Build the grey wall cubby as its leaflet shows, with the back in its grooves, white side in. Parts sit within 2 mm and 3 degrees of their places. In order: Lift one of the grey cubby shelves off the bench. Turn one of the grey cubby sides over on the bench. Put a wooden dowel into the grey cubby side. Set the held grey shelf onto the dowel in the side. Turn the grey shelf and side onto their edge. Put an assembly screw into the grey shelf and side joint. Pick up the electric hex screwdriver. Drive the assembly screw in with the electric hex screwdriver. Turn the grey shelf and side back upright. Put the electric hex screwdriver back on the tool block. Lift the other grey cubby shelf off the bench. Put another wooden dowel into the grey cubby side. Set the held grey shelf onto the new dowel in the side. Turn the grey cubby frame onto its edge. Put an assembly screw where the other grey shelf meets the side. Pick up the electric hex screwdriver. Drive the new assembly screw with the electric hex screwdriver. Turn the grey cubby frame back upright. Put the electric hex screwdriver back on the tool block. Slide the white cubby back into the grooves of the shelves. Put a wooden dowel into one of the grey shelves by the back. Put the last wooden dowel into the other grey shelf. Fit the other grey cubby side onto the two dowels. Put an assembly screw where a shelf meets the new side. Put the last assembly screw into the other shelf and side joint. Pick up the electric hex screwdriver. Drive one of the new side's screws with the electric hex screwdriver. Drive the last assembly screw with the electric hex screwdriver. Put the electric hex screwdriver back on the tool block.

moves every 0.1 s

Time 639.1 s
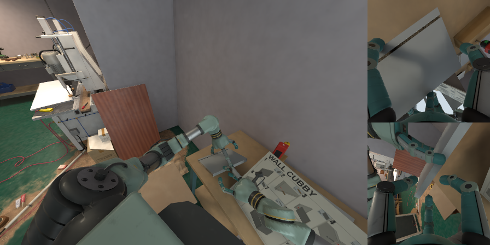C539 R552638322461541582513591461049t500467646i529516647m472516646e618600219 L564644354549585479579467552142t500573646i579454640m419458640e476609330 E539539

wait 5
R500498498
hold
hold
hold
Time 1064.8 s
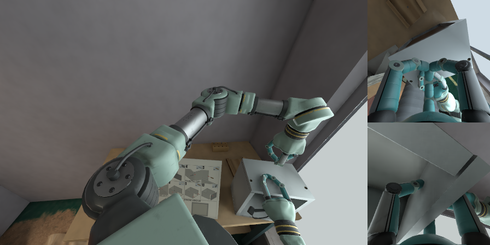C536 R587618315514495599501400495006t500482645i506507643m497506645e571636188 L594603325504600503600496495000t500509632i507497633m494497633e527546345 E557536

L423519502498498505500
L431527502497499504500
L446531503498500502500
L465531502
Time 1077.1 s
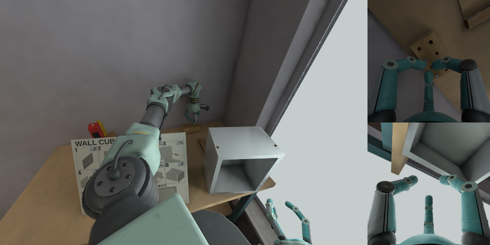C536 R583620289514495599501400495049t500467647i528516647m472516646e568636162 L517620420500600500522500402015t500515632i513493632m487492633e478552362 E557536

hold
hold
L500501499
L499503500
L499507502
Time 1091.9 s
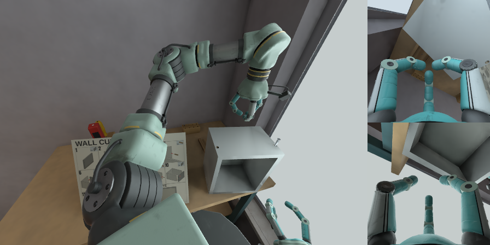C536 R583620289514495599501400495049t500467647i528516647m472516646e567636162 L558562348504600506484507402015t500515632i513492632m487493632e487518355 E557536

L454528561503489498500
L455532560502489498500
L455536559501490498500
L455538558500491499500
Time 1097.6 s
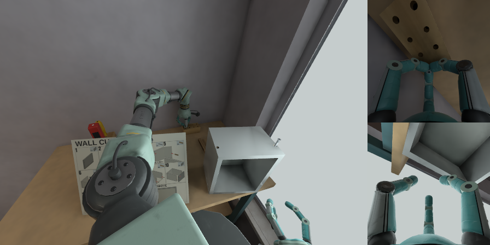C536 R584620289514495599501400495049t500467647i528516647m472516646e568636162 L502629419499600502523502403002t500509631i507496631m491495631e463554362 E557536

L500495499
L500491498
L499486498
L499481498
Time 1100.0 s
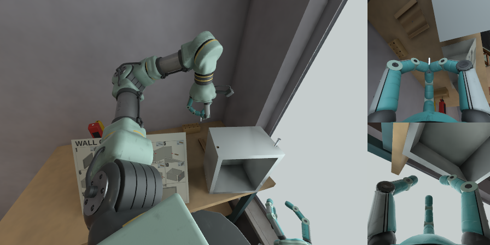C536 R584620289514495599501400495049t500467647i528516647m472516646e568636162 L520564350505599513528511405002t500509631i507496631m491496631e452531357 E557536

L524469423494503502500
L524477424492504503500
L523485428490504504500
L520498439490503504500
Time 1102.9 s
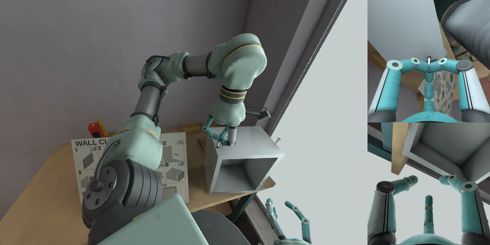C536 R583620289514495599501400495049t500467647i528516647m472516646e568636162 L531567319498600503522503403002t500509631i507496631m491496631e478525358 E557536

L499506499
L499507499
L499506499
L500505499
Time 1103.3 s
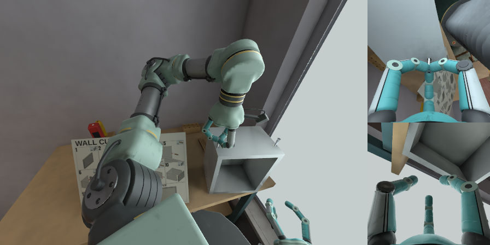C536 R583620289514495599501400495049t500467647i528516647m472516646e568636162 L531569319498600503523503403002t500509631i507496631m491496631e478526359 E557536

L500503498
hold
hold
hold
L499500499
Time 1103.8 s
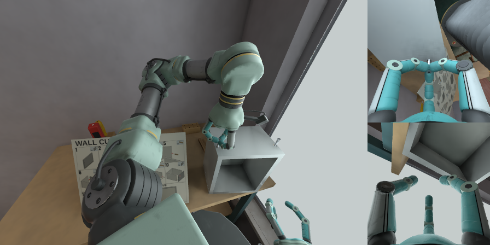C536 R583620289514495599501400495049t500467647i528516647m472516646e568636162 L531570319498600503523503403002t500509631i507496631m491496631e478527359 E557536

L499501499
L499503499
L500503499
hold
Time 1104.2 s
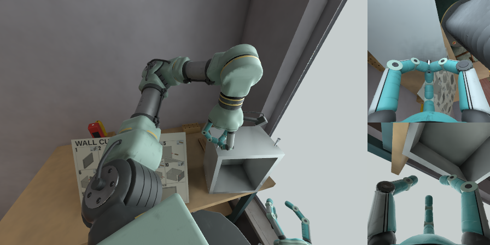C536 R583620289514495599501400495049t500467647i528516647m472516646e568636162 L531571319498600503522503403002t500509631i507496631m491496631e478527359 E557536

hold
hold
L499499498
hold
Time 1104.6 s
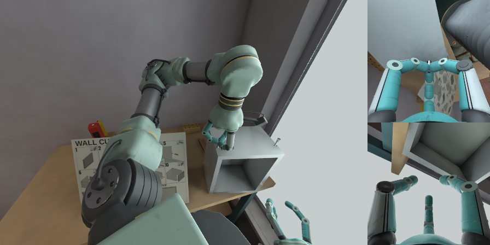C536 R583620289514495599501400495049t500467647i528516647m472516646e568636162 L531572319498600503523503403002t500509631i507496631m491496631e478527359 E557536

hold
hold
hold
hold
Lt500498499i498501499m503502498
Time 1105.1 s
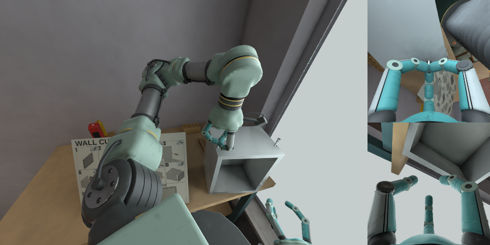C536 R583620289514495599501400495049t500467647i528516647m472516646e568636162 L531572319498600503523503403002t500509631i507496631m491496631e478527359 E557536

Lt500500499i499500500m501500500
Lt500502500i501499500m499499500
Lt500503500i502499500m497499500
Lt500504500i504498500m496498500
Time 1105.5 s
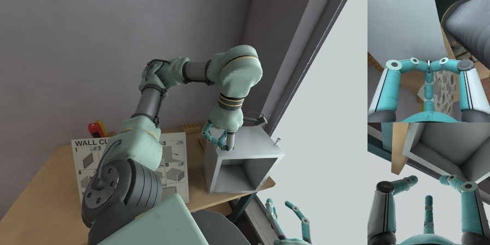C536 R583620289514495599501400495049t500467647i528516647m472516646e568636162 L531572319498600503523503403005t500511631i508496632m490495631e478527359 E557536

Lt500506500i507496500m495497500
Lt500505501i506496501m496497501
hold
hold
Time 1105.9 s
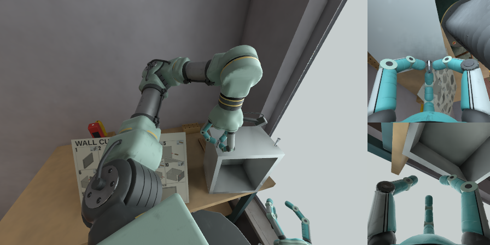C536 R583620289514495599501400495049t500467647i528516647m472516646e568636162 L531572319498600503523503403017t500517632i514492632m486492632e478527359 E557536

Lm499499501
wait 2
R502498496500501500500 L500496499
R505496492500502500500 L500492499
R511493484499504500500 L500485498
R515489477499505500500 L499479498
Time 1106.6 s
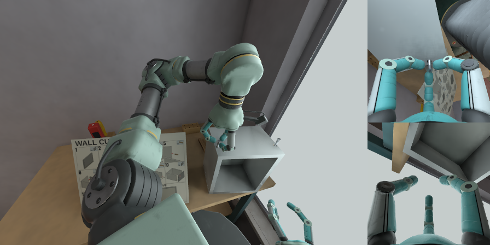C536 R585619288516496599501400496049t500467647i528516647m472516646e567636161 L531570319498600503523503403019t500518632i515491632m485491633e478527359 E557536

R520487472499507500500 L499474498
R522486469499508500500 L499473498
R524485467498508500500 L500476498
R524484467498508500500 L500482498
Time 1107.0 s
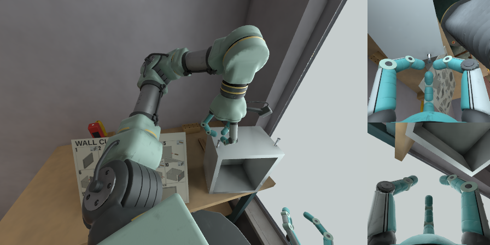C536 R590616281522497598501400497049t500467647i528516647m472516646e566634155 L530564319498600503523503403019t500518632i515491632m485491633e478522358 E557536

R525485466498508500500 L500489499
R524485467499508500500
R524486468499508500500 L499497499
R522486470499508500500
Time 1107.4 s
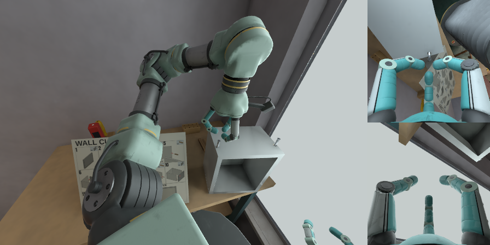C536 R599612269531499595500400499049t500467647i528516647m472516646e567632147 L531561319498600503522503403019t500518632i515491632m485491633e478521357 E557536

R518488475499507500500
R513491481499505500500
R507494488
hold
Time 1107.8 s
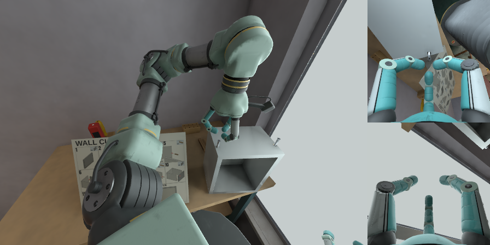C536 R604609263536500593500400500049t500467647i528516647m472516646e566630143 L531560319498600503523503403019t500518632i515491632m485491633e478521357 E557536

R501498497500501500500
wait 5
R499499500
L499499500
hold
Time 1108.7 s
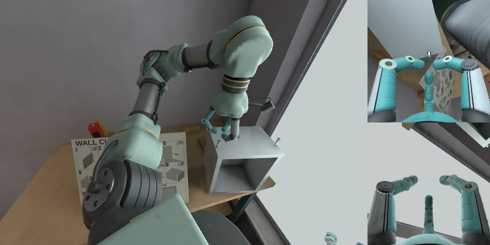C536 R604609263537500593500400500049t500467647i528516647m472516646e566630143 L531561319498600503523503403019t500518632i515491632m485491633e478521357 E557536

hold
L499499499
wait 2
R499497499 L499497499
R499493499e501493500 L499492499e501493500
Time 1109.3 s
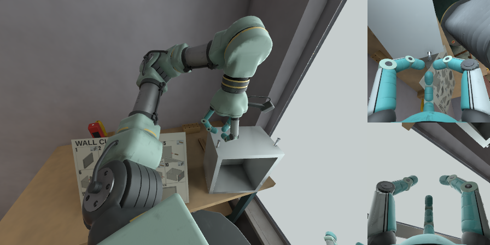C536 R604608263537501593500400500049t500467647i528516647m472516646e566630143 L530560319498600503523503403019t500518632i515491632m485491633e477521357 E557536

R499485499e501485500 L499484499e501485500
R499475499e502476501 L500475499e501476500
R499466499e503471502 L500467499e501470499
R499464499e504469502 L500465499e501468499
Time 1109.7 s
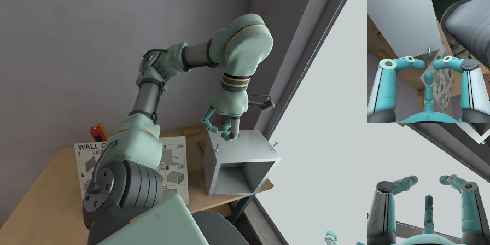C536 R604608263537500593500400500049t500467647i528516647m472516646e566631143 L531560319498600503523503403019t500518632i515491632m485491633e477522357 E557536

R500465499e503469502 L499466499e501468499
R500468499e502469501 L499468499e501470500
R500469499e501470501 L499468499e501470500
R500469499e501470501 L499469499e501470500
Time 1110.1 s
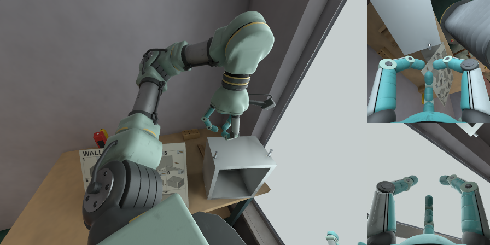C536 R604607263537500593501400500049t500467647i528516647m472516646e567631143 L530559319498600503523503403019t500518632i515491632m485491633e477521357 E557536

R499470499e501470501 L499470499e501471500
R499470499e501470501 L499470498e501471500
R499470499e501470501 L499470498e501471500
R499470499e500470501 L499470499e501471500
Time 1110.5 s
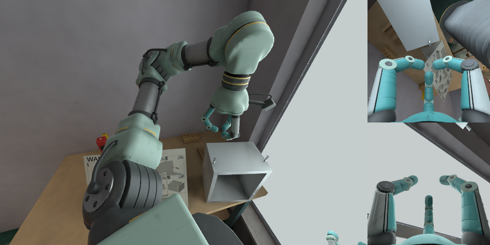C536 R604607263537500593500400500049t500467647i528516647m472516646e567631143 L530559319498600503523503403019t500518632i515491632m485491633e477521357 E557536

R499473499e498470500 L499473499e501473501
R499480499e497474500 L499480499e501478502
L499488499
hold
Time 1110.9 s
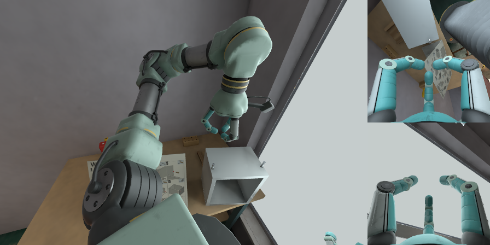C536 R604609263537500593500400500049t500467647i528516647m472516646e566630143 L530561319498600503523503403019t500518632i515491632m485491633e477521357 E557536

hold
R500498499
hold
hold
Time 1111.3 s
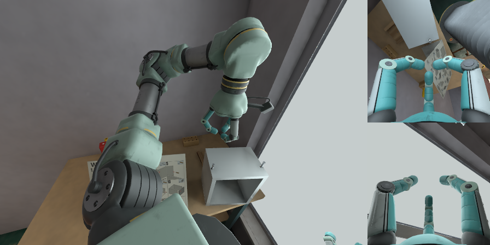C536 R604609263537501593501400500049t500467647i528516647m472516646e566630143 L530561319498600503523503403019t500518632i515491632m485491633e477521357 E557536

hold
B499500503
B496502512
B492504528
B487506545
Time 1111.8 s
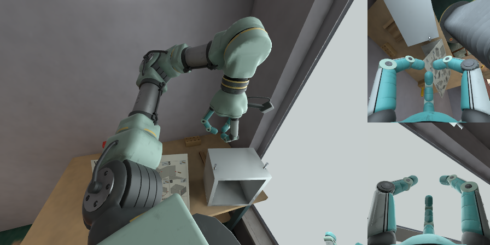C536 R604609263537501593501400500049t500467647i528516647m472516646e564630143 L530561319498600503523503403019t500518632i515491632m485491633e476521357 E557536

B483507559
B479509569
B478509575
B477509576
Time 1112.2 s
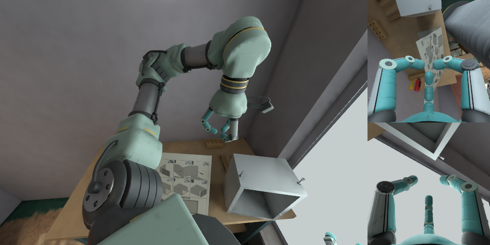C536 R604609262537500593500400500049t500467647i528516647m472516646e566630142 L530561319498600503523503403019t500518632i515491632m485491633e477521357 E557536

B479508571
B482508562
B486506550
B490504535
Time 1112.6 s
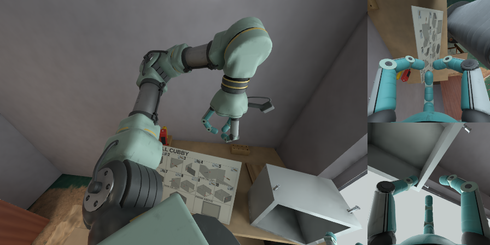C536 R605609263537500593500400500049t500467647i528516647m472516646e567630143 L531561319498600503523503403019t500518632i515491632m485491633e478521357 E557536

B495502517
hold
hold
hold
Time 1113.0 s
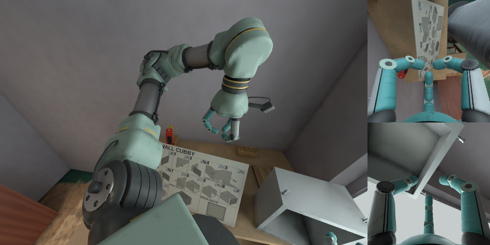C536 R605609263537500593500400500049t500467647i528516647m472516646e567630143 L531561319498600503522503403019t500518632i515491632m485491633e478521357 E557536

hold
L497498498
hold
hold
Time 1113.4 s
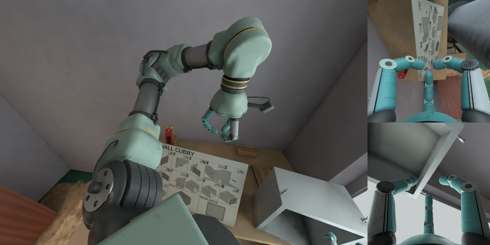C536 R604609262537500593500400500049t500467647i528516647m472516646e566630143 L530561319498600503523503403019t500518632i515491632m485491633e477521357 E557536

hold
hold
Lt500502502i502499502m498499502
Lt500514510i513493510m488493510
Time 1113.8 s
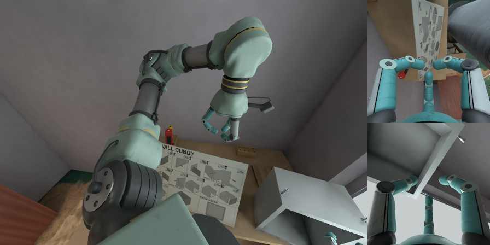C536 R604609263537501593501400500049t500467647i528516647m472516646e566630143 L530561319498600503523503403020t500518632i515491633m484491633e477521357 E557536

Lt500536517i532481517m468481517
Lt500553513i545474513m455474513
Lt500549505i543475505m457475505
Lt500532498i529483498m471483498
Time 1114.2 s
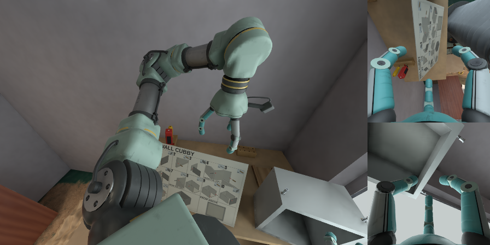C536 R604609263537500593500400500049t500467647i528516647m472516646e566630143 L530561319498600503523503403116t500567649i557467650m443468650e477521357 E557536

hold
hold
hold
R500498502 L502499499502496500500t500490500i494504500m506503500
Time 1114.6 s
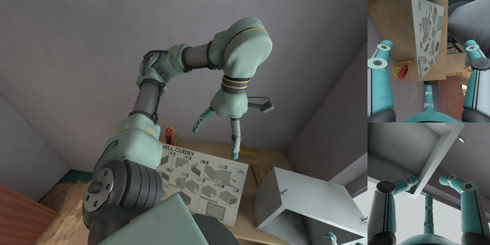C536 R604609263537500593500400500049t500467647i528516647m472516646e566630143 L530561319498600503523503403142t500581647i571459647m429459647e477521357 E557536

R502498506 L506500499504490499500t500486500i490506500m510506500
R505498514 L514502500507480499500t500488499m509505499
R508498521 L521503499510471498500t500493499i492505499m508505499
R511497528 L526504498511464496500t500495499i491505499m508505499
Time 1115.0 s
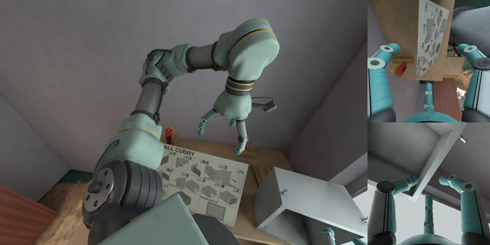C536 R606609266537500593500400500049t500467647i528516647m472516646e568631146 L534561320498600508537508408121t500567646i560466647m440465647e482520357 E557536

R513497532 L529504496511460494500t500495500i491505499m509505499
R514498535 L529505493509458492500t500495500i490506500m510506500
R514498537 L528505490506457490500t500494500i489506500m511506500
R514498538 L525506487503457489500t500493500i490506500m510506500
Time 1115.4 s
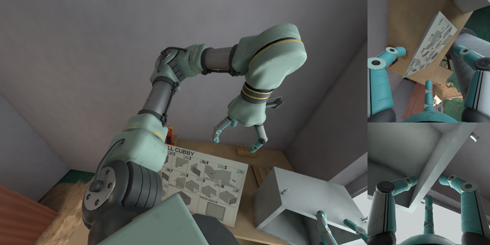C536 R609608275537500593500400500049t500467647i528516647m472516646e572632157 L541563319499599517568513428103t500562646i550471646m450471646e492519354 E557536

R514498537 L523506484500457489500t500492500i495503500m505503500
R513498534 L521506483496457489500t500492500i497502500m504502500
R511498529 L519506482492457489500t500492500i498501500
R508498522 L516506482489456490500t500499500i491505499m509505499
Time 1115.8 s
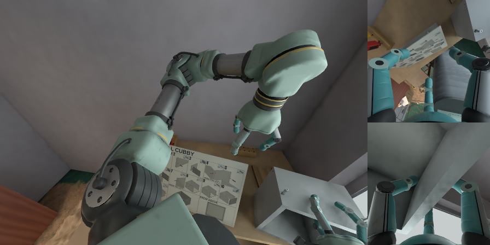C536 R614608287537500593500400500049t500467647i528516647m472516646e576633168 L549565314502599516596502471084t500552646i543476646m457475646e501523354 E557536

R505498515 L513505483486456491500t500481498i472516493m528516493e517535505
L510505485482456493500t500493500i493504500m507504500e512539506
L506504487479456495500t500499500i507496501m493496501
L503503491476457498500t500508501
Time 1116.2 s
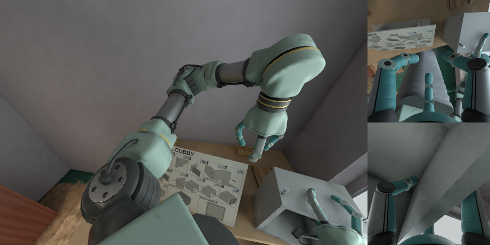C536 R615608291537500593500400500049t500467647i528516647m472516646e577633172 L553567309507600501598493516059t500542646i530483645m470482645e505533355 E557536

Rt500504500i496498500m503498500 L499502494475457500500
Rt500505500i495497500m504497500 L496501499473457502500
L493501504471458504500
Rt500505500i495497500m504498500 L490501510470458506500
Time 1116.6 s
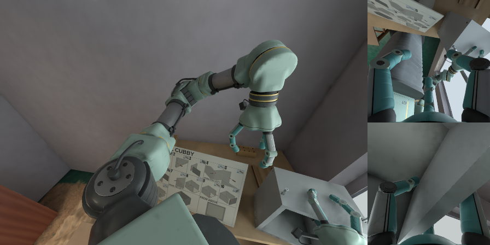C536 R615608291537500593500400500042t500471646i525515647m474515646e577633172 L553568307510598481585502553078t500548647i541477646m459476646e501547359 E557536

Rt500505500i495497500m504498500 L487501515469460507500
Rt500505500m504498500 L483500520469460509500
Rt500505500i495497500m504498500 L480500524468461510500e454546504
Rt500505500i495497500m504498500 L477500528468462511500
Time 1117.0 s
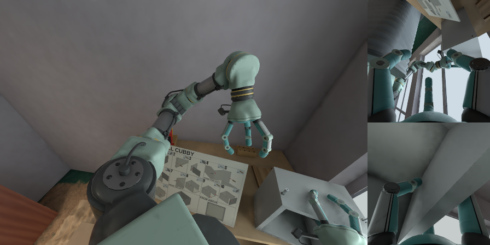C536 R615608291537501593500400500030t500477646i519511647m479512647e577633172 L549568312518587453550533580079t500548647i541476646m459476646e489560361 E557536

Rt500505500i495497500m504498500 L475501531468464511500
Rt500502500i495497500m504497500 L472501533469465511500
Rt500499500i495497500m504497500 L470502535469466511500
Ri495497500m504497500 L468502537470468511500
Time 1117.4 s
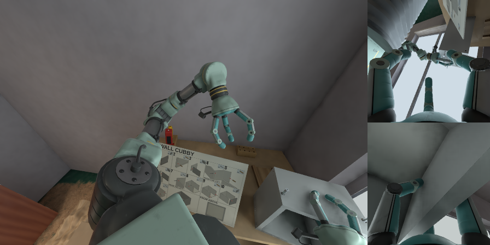C536 R615608291537501593500400500022t500479647i515509647m483510647e577633172 L542568321530571436514563576079t500548647i541476646m459476646e471572360 E557536

Ri494496499m504497500 L467502538471469511500
Ri494496499m505497500 L466501538472471511500
Ri494496499m501500500 L466501537473471511500e440504483
Ri494495499 L465502537474472511500e447507481
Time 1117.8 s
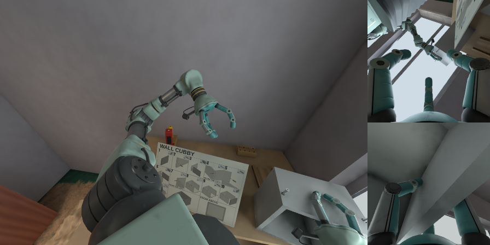C536 R616608291537500593500400500017t500478647i510507648m487508647e578632172 L533569333545554429485583553079t500548647i541476646m459476646e450574356 E557536

Ri494495499 L464503537474473511500e454513479
Rt500509496i488491492m512493494 L462503538474474510500e462519478
Rt500527485i469480471m532481475 L460503538473474510500
Rt500540472i459473447m543475453 L459504539472473510500
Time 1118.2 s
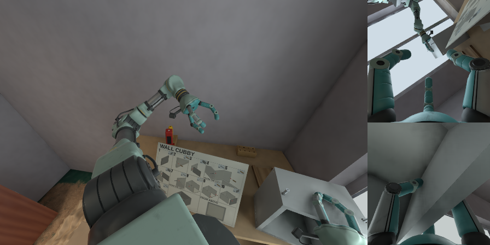C536 R616608291537500593500400500009t500480646i504506646m493506645e578632172 L523569345560540431465591521079t500548647i541476646m459476646e437580350 E557536

R500500498t500542467i459473441m540474447 L457505540471473511500
Rt500541468i460473443m539475449 L455507541470473511500
L454508541470473510500
L453510540469473510500
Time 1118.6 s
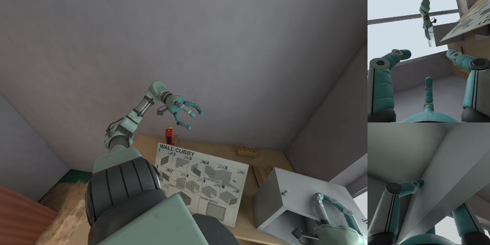C536 R616608291537500593500400500007t500481645i503506645m494507644e578632172 L512571357574528438455588487079t500548647i541476646m459476646e430587342 E557536

L453512540469473509500
L452515539468473509500
L452518538468473509500e486515481
L451520536467474508500
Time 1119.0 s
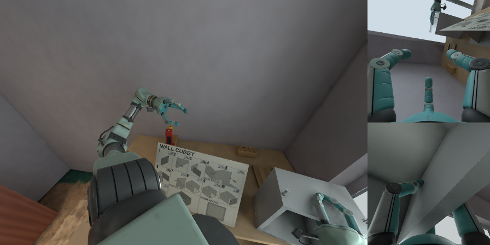C536 R616608291537500593500400500007t500481645i503506645m494507644e578633172 L496575372588518456458570443079t500548647i541476646m459476646e424592336 E557536

R500499498500500500500 L451523534467474508500
L450526532467475507500
L449529530468475507500
L448531527468476506500
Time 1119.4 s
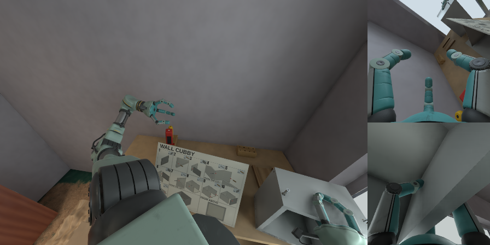C536 R616608291537500593500400500007t500481645i503506645m494507644e578632172 L482583383596513476473542413079t500548647i541476646m459476646e420595330 E557536

L447534524468476506500
L450538520470477505500
L455541516473480505500
L467548510480485504500
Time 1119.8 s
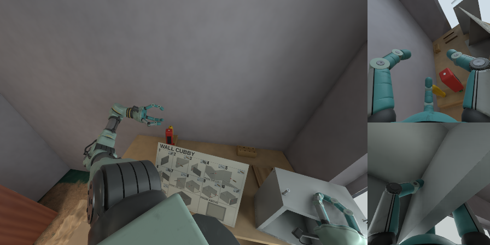C536 R616608291537500593500400500007t500481645i503506645m494507644e579632172 L467594391599514495494510401079t500548647i541476646m459476646e416597324 E557536

L479552506487490502500e503511493
L491558502e509514497
L498561500e513515501
L502561499499499501500e515512505
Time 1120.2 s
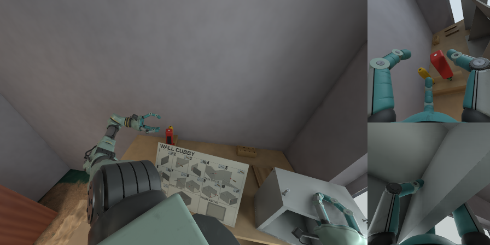C536 R616608291537500593500400500007t500481645i503506645m494507644e579632172 L462611393599515502502499400079t500548647i541476646m459476646e417601323 E557536

L503558498
L503548498
L502536498
L501521498
